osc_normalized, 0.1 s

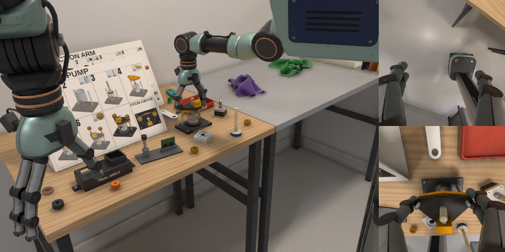R 553 -404 84, 0 0 -100, -41 -91 0, 94, tips 0 -56 146, 12 55 147, -12 55 147. L 376 356 265, 0 0 -100, 0 -100 0, 126, tips 0 75 145, 12 -74 147, -12 -74 147. Base. Camera 4 639 586, 42 -79 -45, -89 -45 -5

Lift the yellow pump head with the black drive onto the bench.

[0.000, 0.002, 0.043, 0.000, 0.000, 0.000, -0.25, 0.000, 0.000, 0.000, 0.000, 0.000, 0.000, 0.000, 0.000, 0.000, 0.000, 0.000, 0.000, 0.000, 0.000, 0.000, -1.00, 0.000, 0.000, 0.000, 0.000, 0.000, 0.000, 0.000, 0.000, 0.000, 0.000, 0.000, 0.000]
